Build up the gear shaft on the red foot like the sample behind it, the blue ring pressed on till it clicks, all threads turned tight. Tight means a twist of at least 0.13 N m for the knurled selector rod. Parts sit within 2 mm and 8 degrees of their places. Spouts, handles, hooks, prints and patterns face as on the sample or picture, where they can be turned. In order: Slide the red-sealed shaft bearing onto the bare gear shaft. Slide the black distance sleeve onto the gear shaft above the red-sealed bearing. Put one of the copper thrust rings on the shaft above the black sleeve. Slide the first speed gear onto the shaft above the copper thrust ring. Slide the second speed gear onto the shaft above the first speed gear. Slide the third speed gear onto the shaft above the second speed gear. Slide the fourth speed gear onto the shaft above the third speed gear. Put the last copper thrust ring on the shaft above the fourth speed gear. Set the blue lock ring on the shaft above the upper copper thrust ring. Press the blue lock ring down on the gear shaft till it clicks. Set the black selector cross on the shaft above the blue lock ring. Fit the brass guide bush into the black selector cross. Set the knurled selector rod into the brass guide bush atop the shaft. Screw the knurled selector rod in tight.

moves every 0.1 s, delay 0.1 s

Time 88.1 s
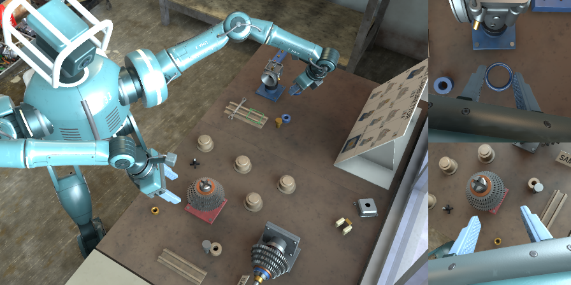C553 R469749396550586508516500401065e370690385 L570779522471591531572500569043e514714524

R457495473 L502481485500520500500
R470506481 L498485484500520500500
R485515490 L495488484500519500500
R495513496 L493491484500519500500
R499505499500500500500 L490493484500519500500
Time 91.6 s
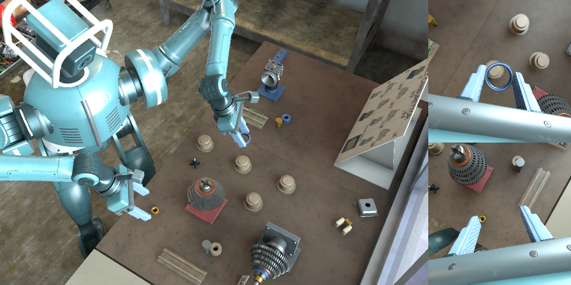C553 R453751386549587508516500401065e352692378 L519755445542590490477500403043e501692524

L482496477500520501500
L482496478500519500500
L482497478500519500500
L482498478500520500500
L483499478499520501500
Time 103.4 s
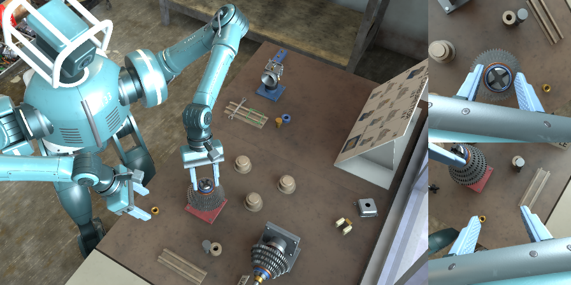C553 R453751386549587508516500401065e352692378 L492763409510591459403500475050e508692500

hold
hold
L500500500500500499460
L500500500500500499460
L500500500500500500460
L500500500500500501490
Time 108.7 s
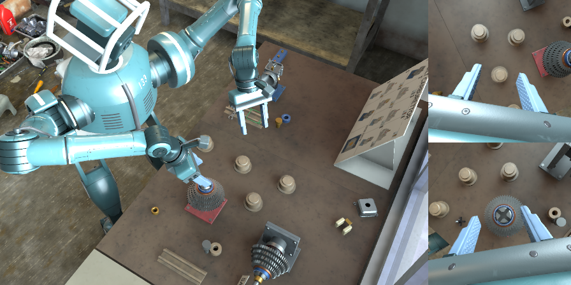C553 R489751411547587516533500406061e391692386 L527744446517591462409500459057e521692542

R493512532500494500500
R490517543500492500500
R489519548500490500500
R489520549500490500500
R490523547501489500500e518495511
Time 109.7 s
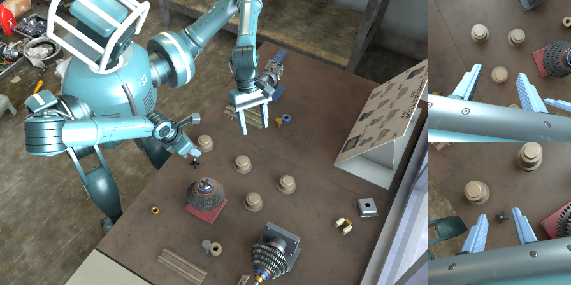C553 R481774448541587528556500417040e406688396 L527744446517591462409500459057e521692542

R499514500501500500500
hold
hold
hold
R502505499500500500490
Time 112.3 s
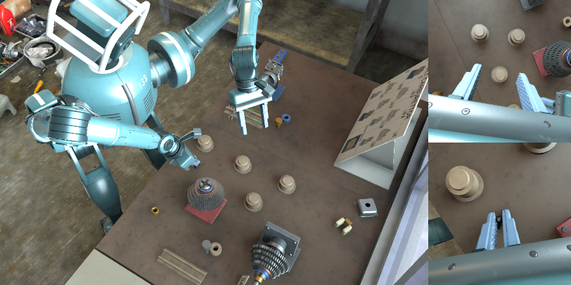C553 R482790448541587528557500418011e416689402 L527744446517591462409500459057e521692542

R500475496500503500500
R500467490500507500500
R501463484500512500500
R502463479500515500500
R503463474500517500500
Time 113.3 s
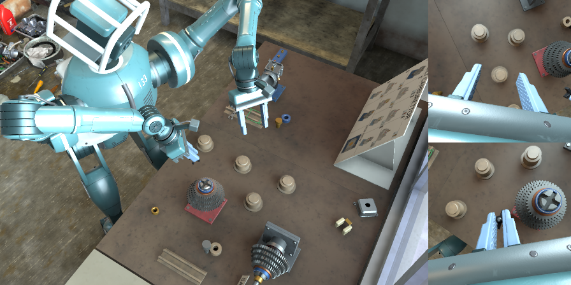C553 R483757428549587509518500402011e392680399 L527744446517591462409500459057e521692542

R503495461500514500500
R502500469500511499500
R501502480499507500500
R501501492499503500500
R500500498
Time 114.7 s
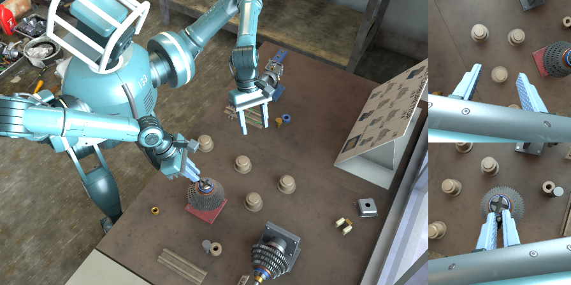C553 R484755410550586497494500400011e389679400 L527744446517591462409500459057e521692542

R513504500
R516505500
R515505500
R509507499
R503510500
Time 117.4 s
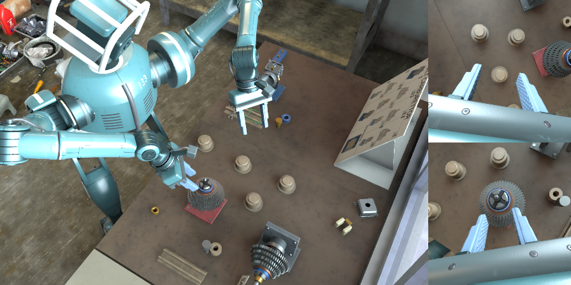C553 R481760409549587510521500402040e384689387 L527744446517591462409500459057e521692542

R465531494500483500500
R465531494500483501500
R465531494499483501500
R466530494499483500500
R472525495500486500500
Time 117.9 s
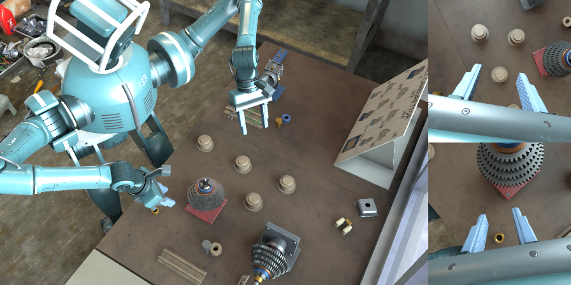C553 R462777406543587525551500414040e369705377 L527744446517591462409500459057e521692542

R480518496500490501500
R490510498500495501500
hold
hold
hold
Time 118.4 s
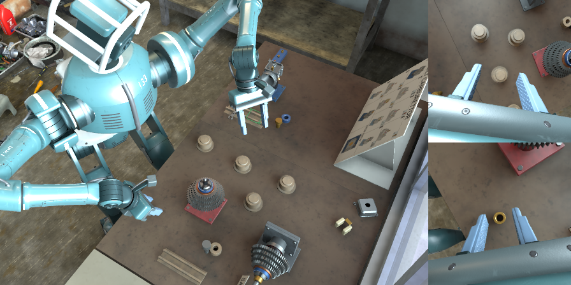C553 R453785405539587532563500423040e362714374 L527744446517591462409500459057e521692542

hold
hold
R500499499
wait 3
R500505502
R500511503
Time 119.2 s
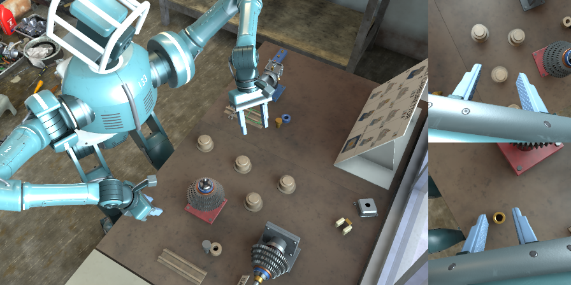C553 R453785404539587532563500423040e362713374 L527744446517591462409500459057e521692542

R500515503500499500500e503509496
R500515502e501512495
R500513501e502508497
R500510501
R500506500
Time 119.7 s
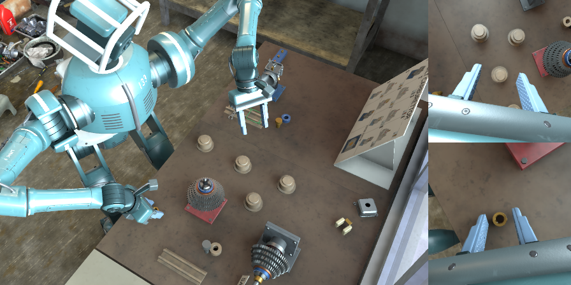C553 R453792406538587532564500423040e363717372 L527744446517591462409500459057e521692542

hold
hold
hold
R500501500500500500475
hold
hold
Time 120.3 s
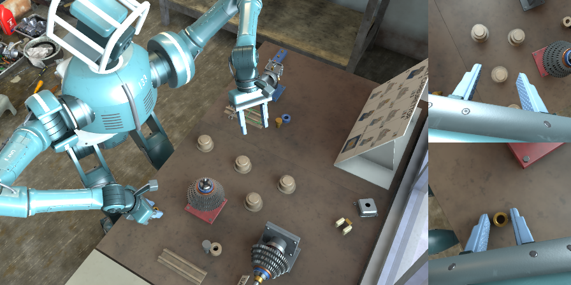C553 R453793406538586533564500423029e364718372 L527744446517591462409500459057e521692542

R501501498
hold
hold
R500501499499500500493
R500501499499500500504
hold
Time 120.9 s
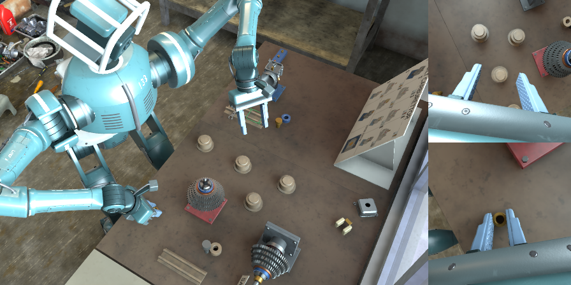C553 R453793406539587532564500423021e364718372 L527744446517591462409500459057e521692542

R500501500
R500495500500501500500
R500485500
R504472501500503500500
R512462502500508500500
R521455503500513500500
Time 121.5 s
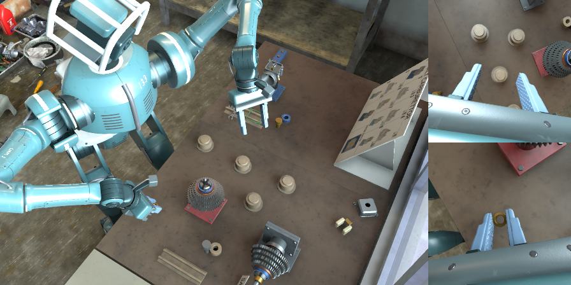C553 R454785406540587530561500421021e362716373 L527744446517591462409500459057e521692542

R527452504500515500500e516467511
R530452504501516500500e520465514
R531453504501516499500e521467516
R533458505500516499500
R536466505500516500500
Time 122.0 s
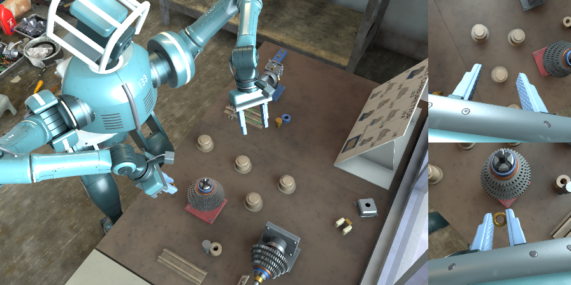C553 R469760407547587518536500407021e371699380 L527744446517591462409500459057e521692542

R536478505500514500500
R531491505500511499500
R521498503500507499500
R510500501
hold
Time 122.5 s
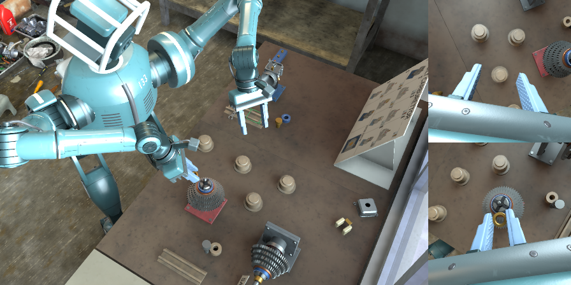C553 R484752410549587508517500401021e385689388 L527744446517591462409500459057e521691542

R499501500
hold
R503501500
R510503501
R515504502
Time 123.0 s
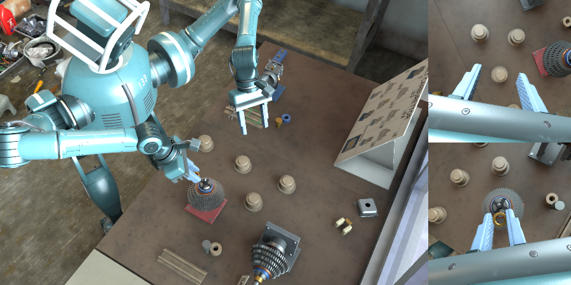C553 R485752410549587508517500401021e386689388 L527744446517591462409500459057e521692542

R516504502
R512506502
R506508501
R502510500
R500512499
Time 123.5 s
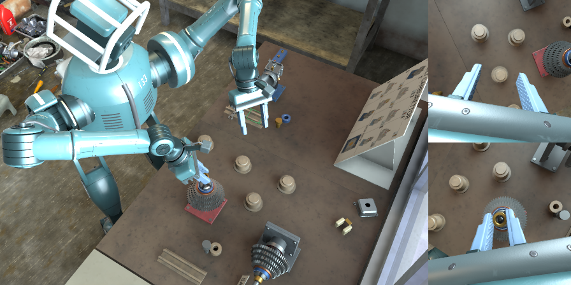C553 R491756410549587508517500401021e393690389 L527744446517591462409500459057e521692542

R499513500e502500501
R499512500
R500508500
R500504500
hold
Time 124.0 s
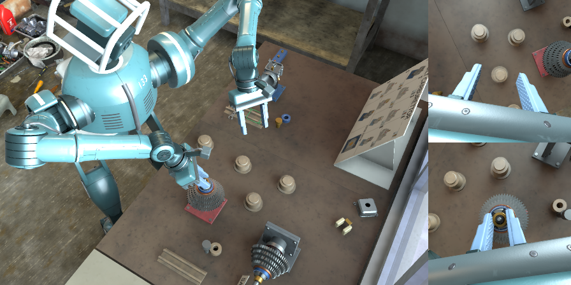C553 R491761410549587508517500401021e395691389 L527744446517591462409500459057e521692542

hold
R500501500500500500521
hold
hold
hold
hold
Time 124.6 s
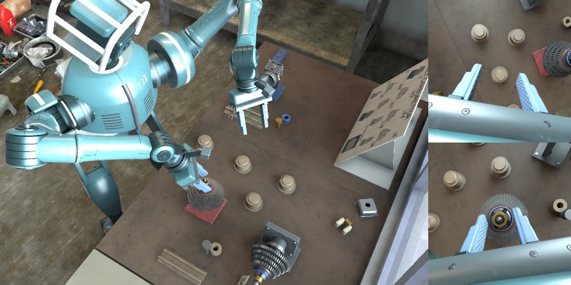C553 R491762410549587508517500401042e395691388 L527744446517591462409500459057e521692542

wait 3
R500494500
R500485500500499501500
R500479493499497504500
R500479479498494509500
R501486465497493512500
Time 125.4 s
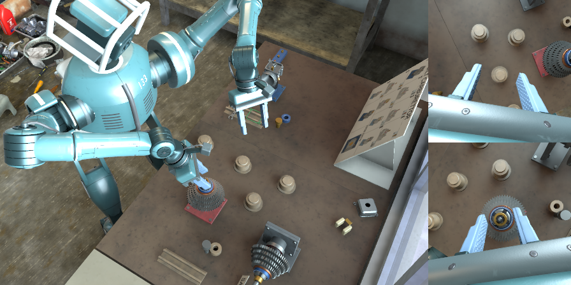C553 R491756409547588508519499402042e394691388 L527744446517591462409500459057e521692542

R502497455497492512500
R502506450496492512500
R502511448496492512500
R502518453495491513500
R501527461495491513500
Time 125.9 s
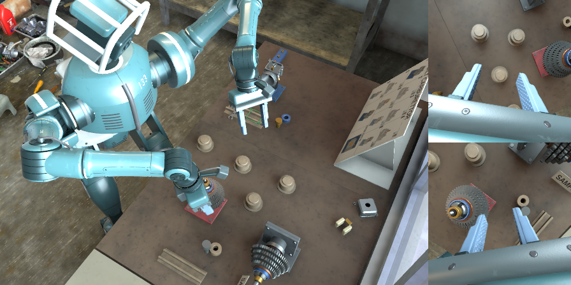C553 R492755386525596509533500406042e403699385 L527744446517591462409500459057e521692542

R500535473494492512500e528518504
R499541484494492511500e523516505
R499539493495493509500
R499532497496495506500
R499520499497497503500
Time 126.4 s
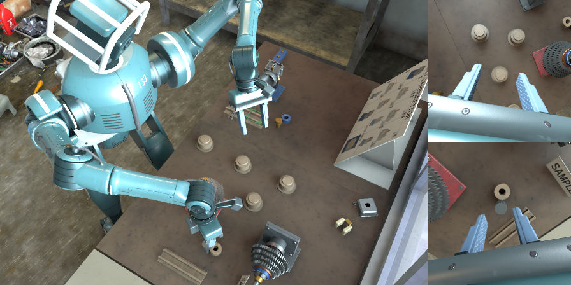C553 R492773373503600502547500412042e417709387 L527744446517591462409500459057e521692542

hold
R500502500
hold
hold
R499504500500501501500
R498509499
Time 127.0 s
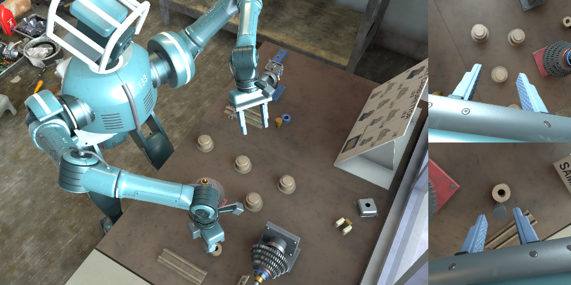C553 R491779373501600500550499413042e418712387 L527744446517591462409500459057e521692542

R499513499
R500514500
R500512500
R500510500
R500506500
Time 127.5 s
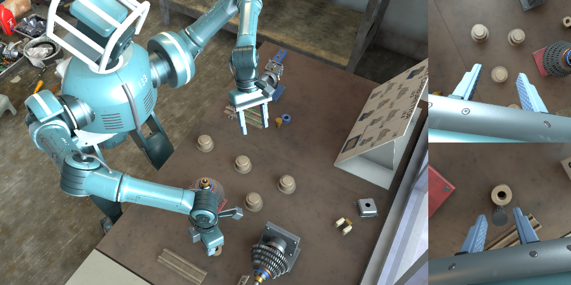C553 R491785373500600500549500413042e419714386 L527744446517591462409500459057e521692542

hold
hold
R500500500501500500476
hold
R500500500500500500500
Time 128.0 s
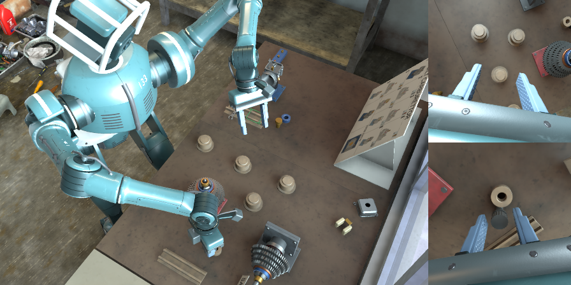C553 R491786373500600500549501413037e419715386 L527744446517591462409500459057e521692542

hold
hold
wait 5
R500498500
R500489500
R500478500500499500500
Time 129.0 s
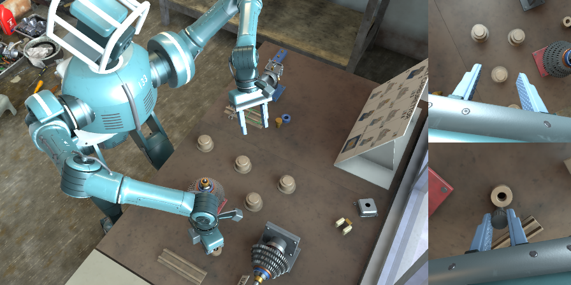C553 R491786373499600500549500413024e419715386 L527744446517591462409500459057e521692542

R500465500500492500500
R500456500500485500500
R500452501500482500500
R499454505500482500500
R499458512500481500500e499482510
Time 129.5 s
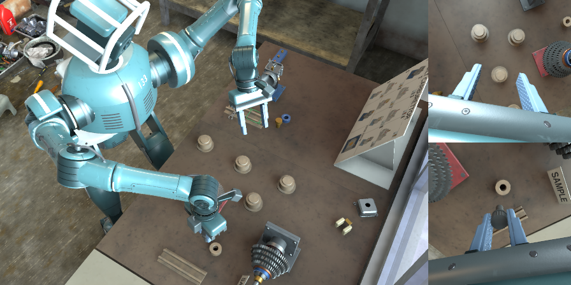C553 R491765373500600500567500425024e418709388 L527744446517591462409500459057e521692542

R500463519500481500500e499482511
R500470527500481500500
R500477535500482500500
R499482541500482501500
R499486545500481501500
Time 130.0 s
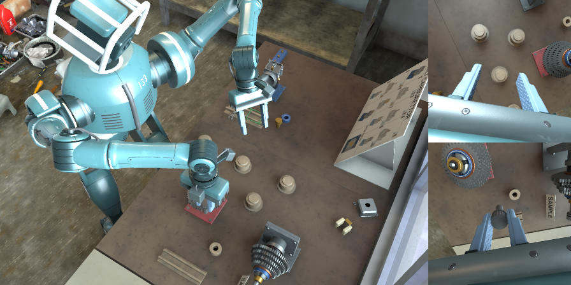C553 R491748387500600500588500452024e416700393 L527744446517591462409500459057e521692542

R500491545500482500500
R499495542500484500500
R499499534500488500500
R500501525500487500500e502495506
R500501514501472500500e502501501
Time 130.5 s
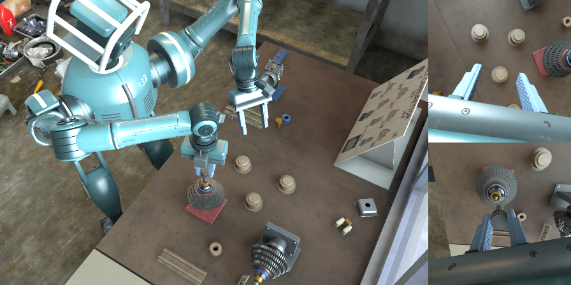C553 R490745408500600499598500480024e416695397 L527744446517591462409500459057e521692542

R500500505500455500500e502508495
R500500499500446500500e502511492
R500500499500444500500
R500500499500444500500
R500500500499444500500
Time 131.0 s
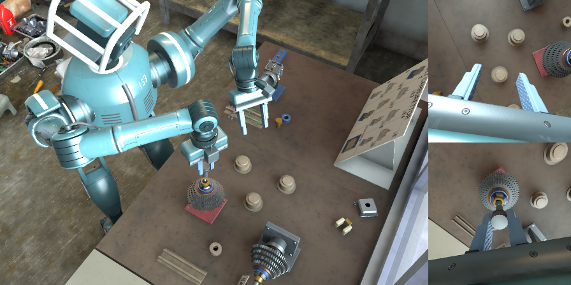C553 R490745410500600501578500562024e418698395 L527744446517591462409500459057e521692542

R500500499499444500500e503508496
R500500500499448500500
R500500500500467500500
R500500500500487500500
hold
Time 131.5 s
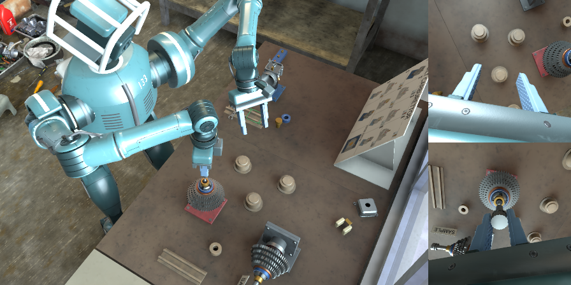C553 R491745410500600500509500600024e419703392 L527744446517591462409500459057e521692542

hold
R499503500
R497507500
R498508500
R499507500
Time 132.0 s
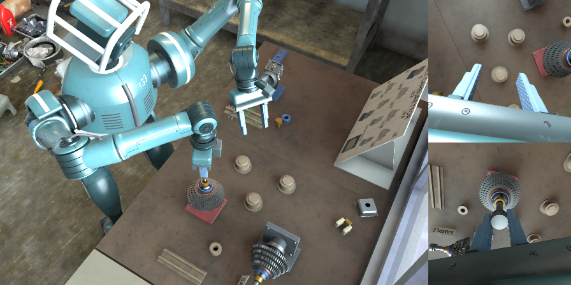C553 R490747410500600500509500600024e418704391 L527744446517591462409500459057e521692542

R500507500
R500507500
R500505500
hold
hold
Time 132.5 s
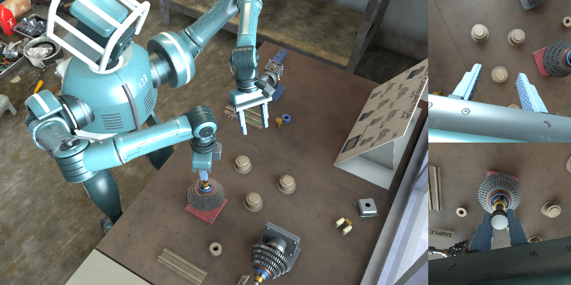C553 R490750410500600500509500600024e418705390 L527744446517591462409500459057e521692542

R500501500500523501500
R500501500500546501500e498490505
R500501500500556500500
R499501500500556500500
R500501500500556500500
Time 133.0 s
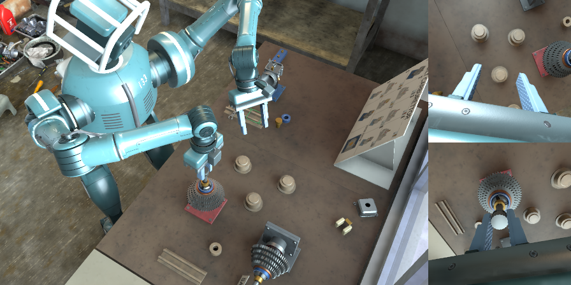C553 R490750410500600500566500575024e418702392 L527744446517591462409500459057e521691542

R500501500500557500500e498488508
R500501500500557500500
R499501499500556500500
R499501499500556500500e498487510
R499501499500557500500
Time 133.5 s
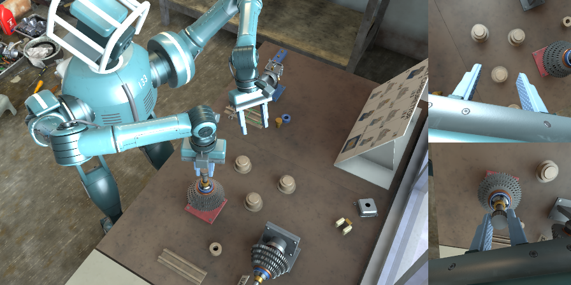C553 R490750410500600500598500481024e416697395 L527744446517591462409500459057e521692542

R500501500500557501500
R500501500500556501500e500487512
R499501500500556500500
R499501500500557500500
R499501500500557501500e501488516
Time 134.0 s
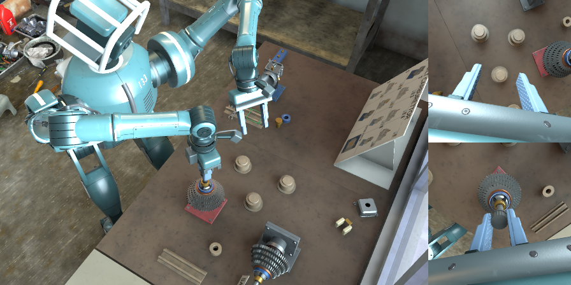C553 R490750410501600500533500406024e415690401 L527744446517591462409500459057e521691542

R500501500500556501500
R500502500500556500500
R500502500500557500500
R500502500500557500500
R500502500500556500500e501495509
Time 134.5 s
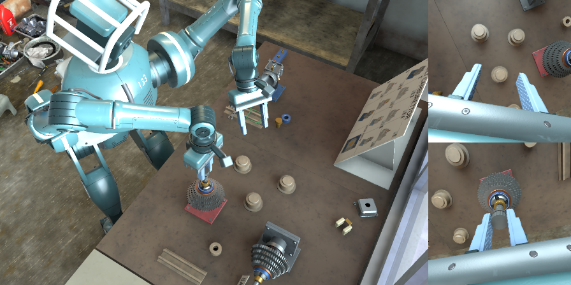C553 R490750410500600500435500424024e416684408 L527744446517591462409500459057e521691542

R499502499500556500500e501499503
R499502499501556500500e501501499
R500502499501557500500e501501499
R500502499500557500500e501501500
R500502500500556500500e501500501
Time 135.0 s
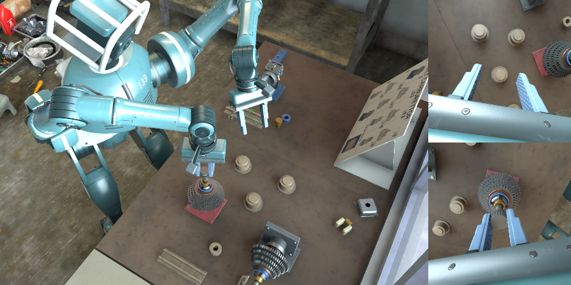C553 R490750410500600500402500518024e416683411 L527744446517591462409500459057e521692542

R499502499500556500500e500501500
R499502499501556500500
R499502499500553500500
R500502500500533501500
R500502500500512501500
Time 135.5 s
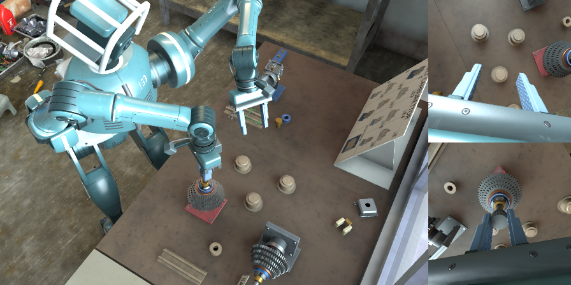C553 R490750410501600500460500592024e416681414 L527744446517591462409500459057e521692542

hold
hold
R499502500499477500510
R499501500499453501500
R500499500499443501500
